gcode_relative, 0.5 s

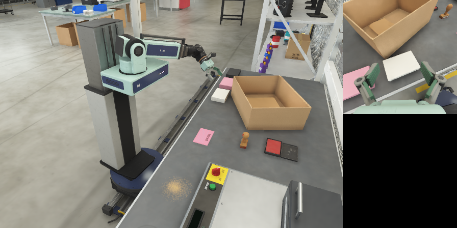R 398 410 929, 79 -14 -59, -18 -98 0, 96. Base. Camera 942 -907 1558, -48 69 -55, 83 56 -1

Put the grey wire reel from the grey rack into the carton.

M100 (base) -20.7 116.3 -0.1
